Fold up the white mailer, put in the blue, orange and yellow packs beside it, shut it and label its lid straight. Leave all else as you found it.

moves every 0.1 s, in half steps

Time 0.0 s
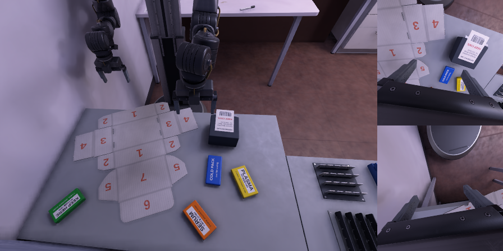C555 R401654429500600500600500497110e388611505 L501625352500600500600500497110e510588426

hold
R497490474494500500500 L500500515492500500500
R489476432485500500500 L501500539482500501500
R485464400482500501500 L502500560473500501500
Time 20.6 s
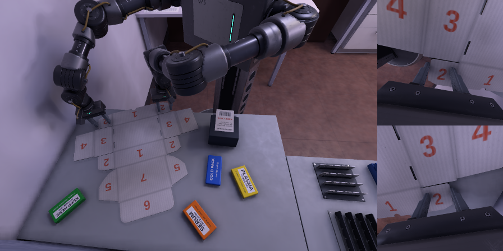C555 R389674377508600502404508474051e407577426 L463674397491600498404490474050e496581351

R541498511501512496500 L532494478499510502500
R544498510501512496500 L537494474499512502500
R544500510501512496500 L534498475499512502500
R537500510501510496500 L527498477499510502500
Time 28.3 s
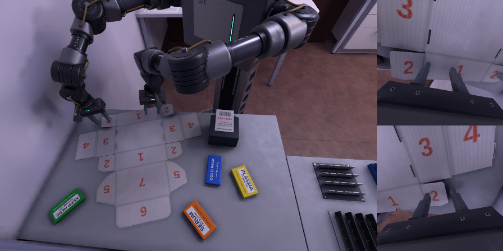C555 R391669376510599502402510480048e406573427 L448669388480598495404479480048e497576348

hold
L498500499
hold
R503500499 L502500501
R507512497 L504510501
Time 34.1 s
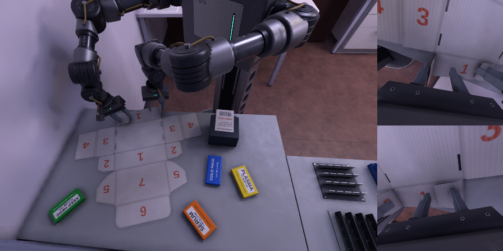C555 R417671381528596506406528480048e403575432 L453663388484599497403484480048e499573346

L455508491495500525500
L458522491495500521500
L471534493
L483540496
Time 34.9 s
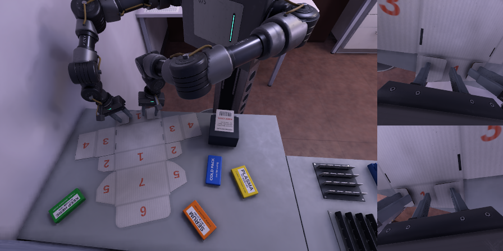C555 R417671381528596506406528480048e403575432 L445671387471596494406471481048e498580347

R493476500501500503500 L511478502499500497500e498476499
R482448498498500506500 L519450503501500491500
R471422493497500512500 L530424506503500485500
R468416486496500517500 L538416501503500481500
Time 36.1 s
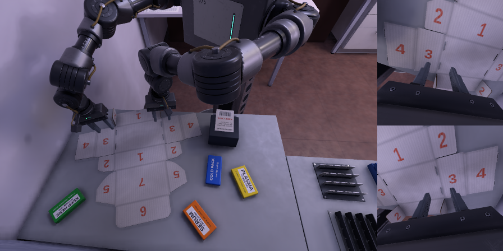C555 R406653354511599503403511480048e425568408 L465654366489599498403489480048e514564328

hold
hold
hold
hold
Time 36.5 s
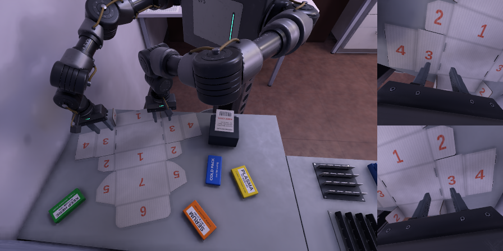C555 R406654354510599502403510480048e426568408 L465654366489599498403489480048e514565328

hold
R503498499 L503498499
R503498499
hold
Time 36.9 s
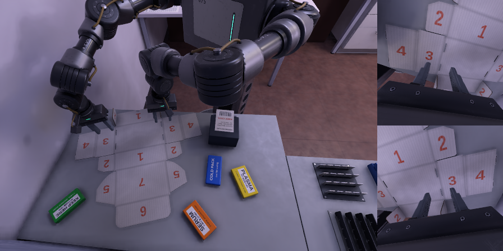C555 R406654353510599502403510480048e426568408 L466654366489599498403489480048e514565328

hold
hold
R501500503
R498500506 L498500503 B500500502
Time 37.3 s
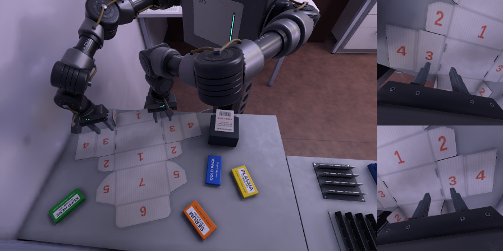C555 R407654353510599502403510480048e426568408 L466654366489599498403489480048e514565328

R496500507500502500500 L497500505 B500500504
R496500507 L497500505500502500500 B500500507
R495500507500502500500 L497500505 B500500509
R495500511500502500500 L495500507500502500500 B501500512
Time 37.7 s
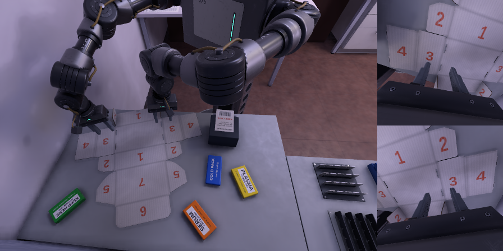C555 R407654352510599502403510479048e425568407 L467654365489599498403489479048e515565328

R490500518500504500500 L490500510500504500500 B501500514
R484500523500504500500 L486500512 B501500515
R483500527500506500500 L484500515500506500500 B500500517
R479498532500506500500 L484500518500506500500 B501500519
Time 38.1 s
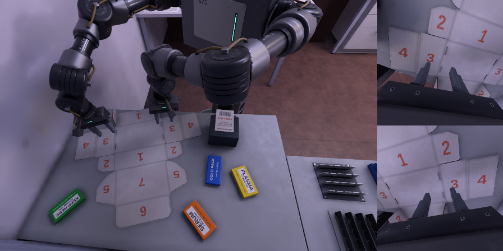C555 R409654350510599502403510478048e421566406 L468654364490599498403489477048e518565329

R479498534500506500500 L481500521500508500500 B501500520
R476500537500508500500 L478500521500508500500 B501500521
R473500540500508500500 L475500524500508500500 B500500523
R471500544500508500500 L475498526500508500500 B501500524
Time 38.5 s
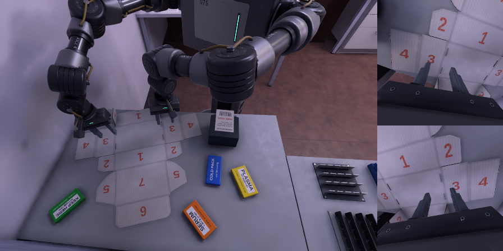C555 R410654349510599502403510477048e415565405 L469654363490599498403490476048e522565331

R472498544500508500500 L475498526500510500500 B501500524
R468500547500510500500 L473500527500510500500 B501500524
R466500548501510499500 L471500528500510500500 B501500524
R465500550501510499500 L471500527499510501500 B501500524
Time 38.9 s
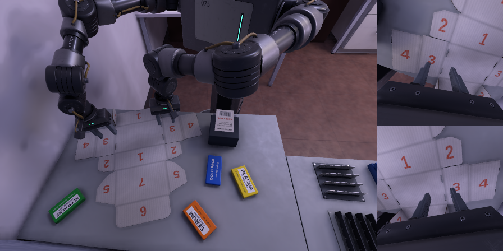C555 R411654348510599502403510476048e410564405 L469654363490599498403490476048e525565334

R464500549500510500500 L470500527499510501500 B501500524
R466500549500510500500 L471500528500510500500 B501500523
R468498548500510500500 L472500529500510500500 B501500522
R469500546500510500500 L471500528500510500500 B501500521
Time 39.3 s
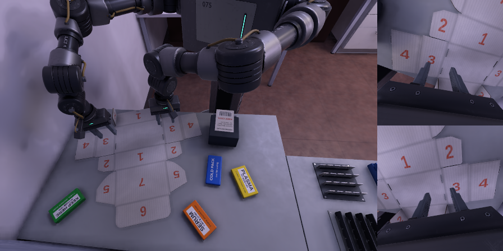C555 R410654348510599502403510476048e404563405 L469654363490599498403490476048e527565338

R468500546500510500500 L473500526500508500500 B501500520
R471500543500508500500 L475498523500508500500 B501500519
R472498541500508500500 L478498523500508500500 B500500517
R474498538500508500500 L479500522500508500500 B500500516
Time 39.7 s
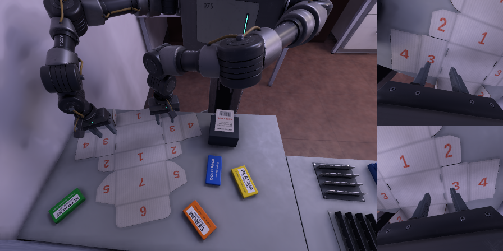C555 R410654349510599502403510477048e400563405 L469654363490599498403490477048e528566342

R476498534500508500500 L479500521500508500500e480494523 B500500513
R478500531502506499500 L479500518500506500500 B501500511
R480502527502506499500 L482500516500506500500 B501500508
R483500525500506500500 L487498512 B500500507
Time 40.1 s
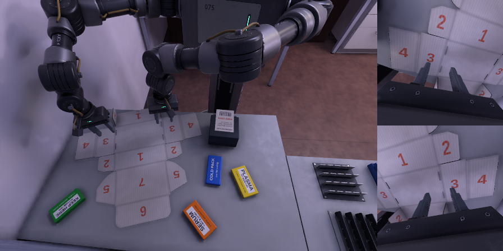C555 R408654351510599502403511478048e397564407 L467654364490600498403490478048e527565345

R487500519 L490500510501504502500
R492498516500502500500 L493498510 B500500502
R494498512500502500500e497490507 L494500509498504501500
R493500507e497492507 L493500505
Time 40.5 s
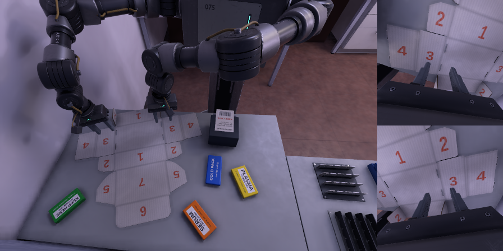C555 R407654353510599502403511480048e395563409 L466654366490599498403489480048e527565347

R495500506
hold
hold
hold
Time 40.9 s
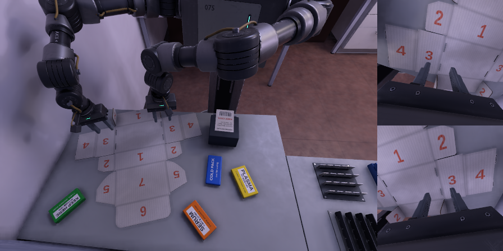C555 R406654354510599502403511480048e394563410 L466654366490599497403489480048e526565347

L500500500
hold
R500500500
hold
R500500497 L503500498
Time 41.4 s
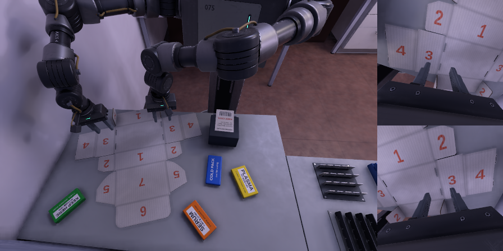C555 R406654354510599502403511480048e395563410 L465654366490599497403489480048e526565347

R495504472 L515504477
R490508441 L530508449
R487514423 L540514432
R488520418 L544520430
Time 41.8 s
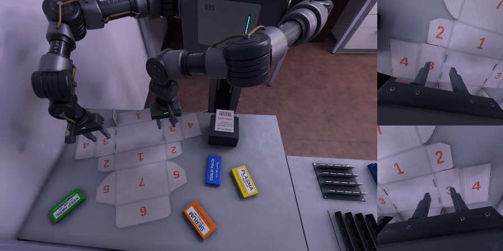C555 R404656343511599502403511480048e400564401 L471656356489599497403489480048e532566342

R488530428 L541530440
R488540438 L533540450
R488550448 L529550458
R490556455 L525552463
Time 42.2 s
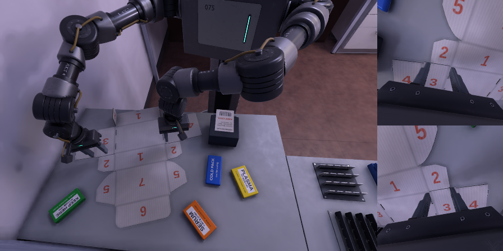C555 R402664331511599502403511480048e413573386 L478665346490599498403489480048e539571335

R494540470 L517538476
R498516487
hold
L500498503
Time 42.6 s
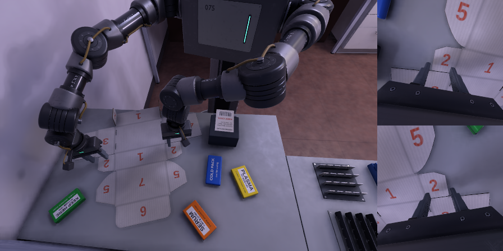C555 R401668328511599502403511480048e419578381 L479668344490599498403489480048e541574334

hold
hold
hold
R500500500
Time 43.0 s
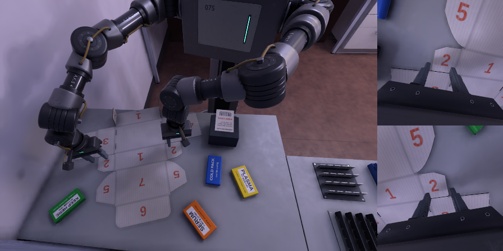C555 R401668328510599502403511480048e419578381 L479668344490599498403489480048e541574334

hold
R500500500 L500500500
hold
hold
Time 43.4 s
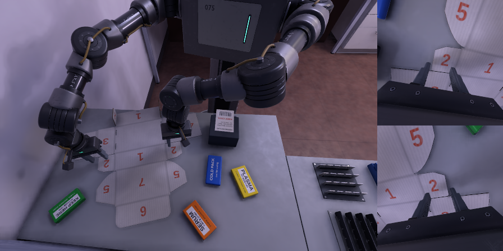C555 R401668328510599502403511480048e419578381 L479668344490599498403489480048e541574334

hold
R500514500 L500514500
R500530500 L500528500
R502536499 L500534500
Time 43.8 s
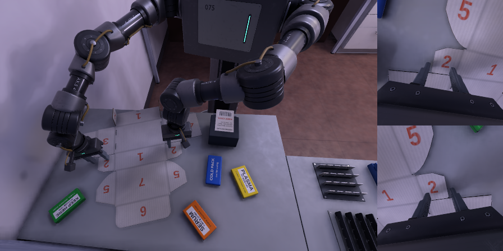C555 R401672328510599502403511480048e420581381 L479672344490599498403489480048e540576334

R503528500 L497526500
R508514501 L492514499
R513508505 L489506498500500500500
R515508504 L483506497
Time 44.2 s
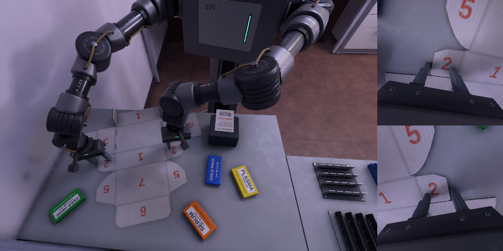C555 R403674328509600501402509480049e420582381 L479674344491600498402490480050e539578335

R518506505 L486506500501498502500
R531504510502496496500 L502502516500494503500
R547500518502490496500 L524498537500490503500e514496488
R561500523502488496500 L536498551501488504500e520496483
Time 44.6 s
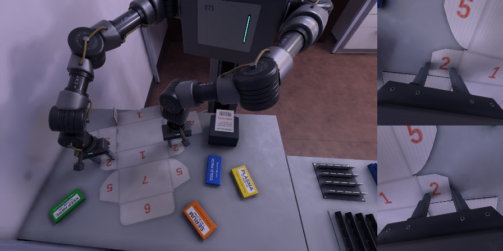C555 R407674330508600502403508476051e416580384 L481674348492600497403491476050e539578335

R562498525501488494500 L536498551501488504500
R543496516 L520494532
R523492508 L502490513
R514484502500498497500 L492482499
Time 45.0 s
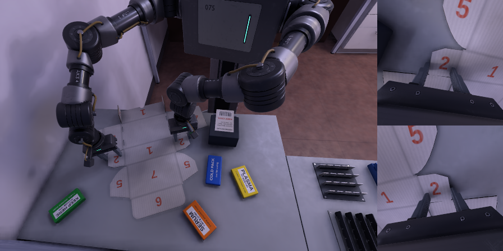C555 R413672332509600502404509473051e413577387 L486673353491600497404491472051e542577333

R515476504 L488474496
R521466505 L482464495
R525464507 L477460495
R523476505501498494507 L479472495498500504507
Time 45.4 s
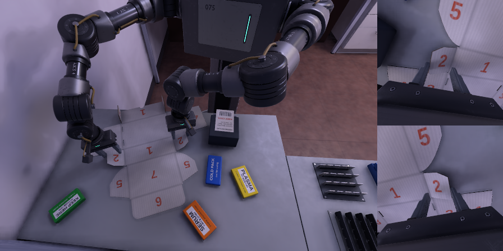C555 R415665333507600502404508472051e411573388 L484666353492600498404491472051e541573333

hold
hold
hold
hold
hold
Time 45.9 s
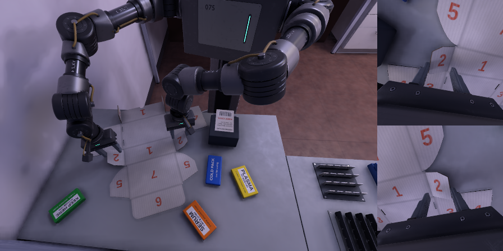C555 R415665333508600502404508472051e411572389 L483665353492600497404491472051e540572334

R525490507 L477486495
R540476511 L461472490
R552472515 L448466485
R558482516 L442478484
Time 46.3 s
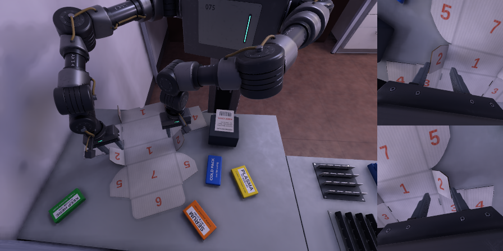C555 R420659334507600501404507472050e410568390 L479660351492600497404492472050e538569336

R559494517505498489500 L438490482498500511500
R559502517506498481500 L437498481497500517500
R552514515509500471500 L441510483494500526500
R542524512511500468500 L451524486492498530500
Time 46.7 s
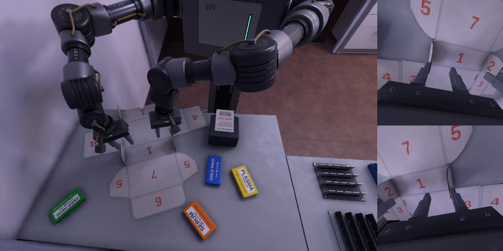C555 R431656338516599504405517472047e409568391 L468656348483598495405483473047e535568339

R526546506509500474500 L470546492494498526500
R511568502505500482500 L485570496497500517500
R506566501 L489568495
R507546503499500498500 L493546497498500501500
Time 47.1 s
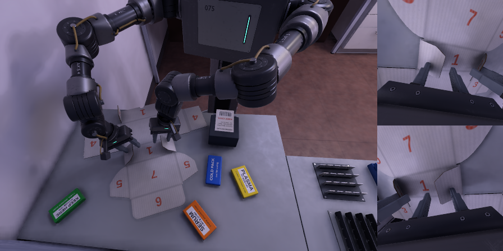C555 R435667338529595509408530474048e409576390 L463667347471596492408470473048e537577336

R506530505 L498528501
R504518502 L500520503
R500510500
R499502498 L502502499502500499500
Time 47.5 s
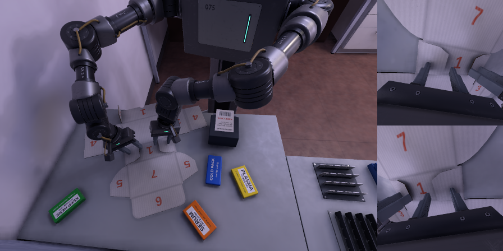C555 R436671339528596508408529473048e409578390 L463671347472596491408471473048e536580337

R489476495501500504500 L510476500502500496500e500472497
R478446493499500508500 L521446505503500490500
R467420491496500515500 L532418511504500485500
R459416497494498519504 L542416522505500482504
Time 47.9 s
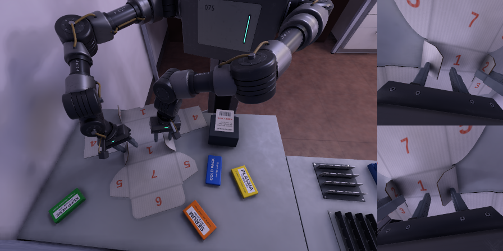C555 R432662338523597507407524473048e409572390 L466662348478597494407477473048e537572337

R436438506494500516500 L553438541504500485500
R413472520496500512508 L563470561504500488505
R401496526499500508500 L568494572503500490500
R398502526499500506505 L569502576503500490505
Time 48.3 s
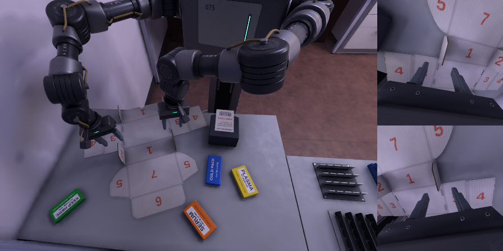C555 R416654340513599504405514472056e404565396 L478654358486599496405485472056e539565336

R399512527499500506500 L573512578503500493500e502502499
R402520525499500506504 L571522577503500493504
R409534523 L568536569
R412546518500500503505 L565546564500500497505
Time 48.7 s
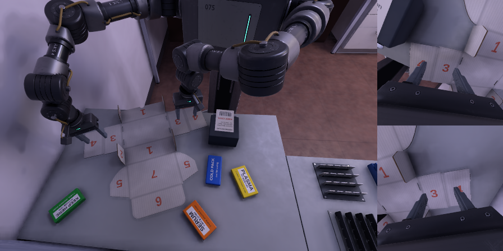C555 R396657345511599503405511472065e401567400 L492658374490599497405489472065e539568336

R416556516 L562554559
R423556515 L558556554
R451536510 L538536537
R481514504 L516514516
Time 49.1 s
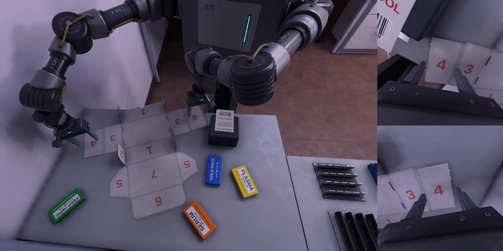C555 R382668348510599503405511472070e402575398 L503668384490599497405489472070e536576337

hold
hold
hold
hold
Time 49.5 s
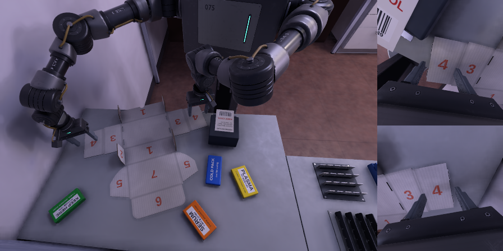C555 R381668348510599503405510472070e402575398 L503668384490599497405490472070e536576337

hold
hold
R500500503 L500500500
hold
hold
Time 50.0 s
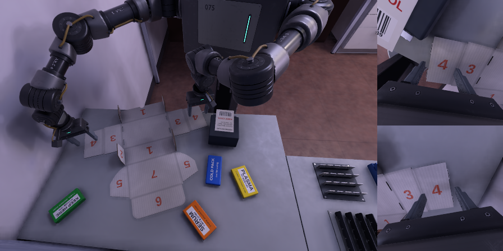C555 R381668349510599503405510472070e401575398 L503668384490599497405490472070e536576337

hold
R503514500 L501516502
R503528500 L501530502
R501532502 L501534502
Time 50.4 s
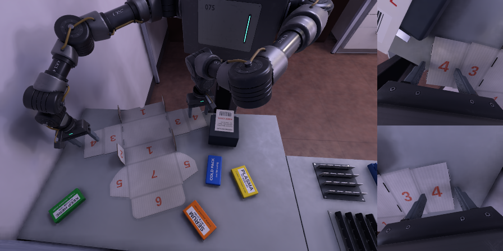C555 R381671349510599503405510472070e402577398 L503672385490599497405490472070e536579338

R501526502 L497524500
R510514503 L490514497
R519506506 L485506496501502502500
R519506506 L479506495
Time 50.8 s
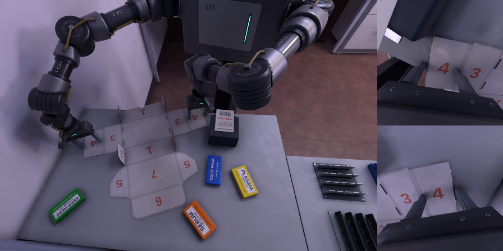C555 R383673350509600502404509472071e401579399 L502673384492600498404491473073e536581338

R515504504 L478504493
R510498503 L482498495
R507488503 L487488495
R510476503 L488476496
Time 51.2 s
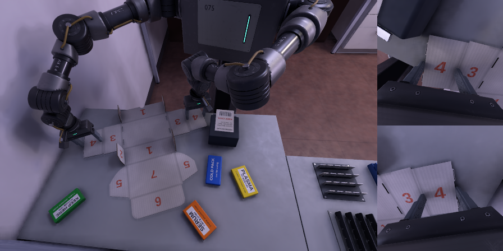C555 R383672350508600503404509472073e400577401 L500672384492600498404492473073e535581338

R515466504 L488466496
R522458504 L482456495
R529454506 L475452493e496454505
R537456508 L464452491e493440507
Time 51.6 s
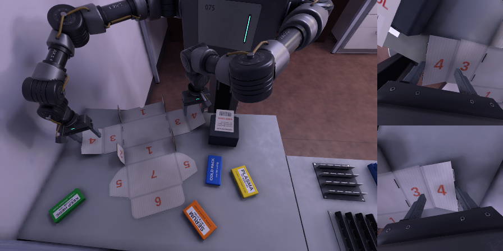C555 R386663351507600502404508473073e398572403 L498664383492600498404492473073e535574338

R539460509501500494510 L460456489498500504503e489434515
R517476503501500494503 L482470495e496456508
R485496496 L514494502e507484495
R465520488 L536518509
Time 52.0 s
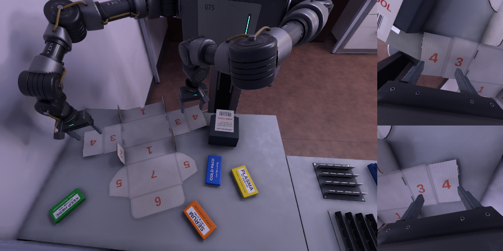C555 R387660351509600502404509473077e397568405 L497660383491600497404490473076e534565339

R464538487 L540540508
R475552493 L527552508
R489556498 L512556504
R500550503 L501548502
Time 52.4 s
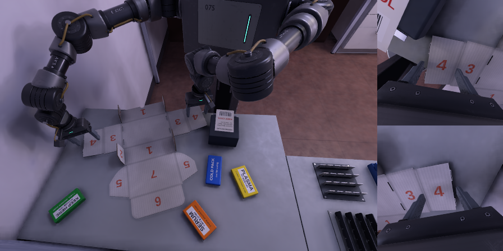C555 R383670349510599503404510473076e400575400 L502670384490599497404490473076e535573338

R504536502 L496534501
R512518504500500500500 L488518496
R520502503 L482504495
R521482505501500494500 L484482494500500503500
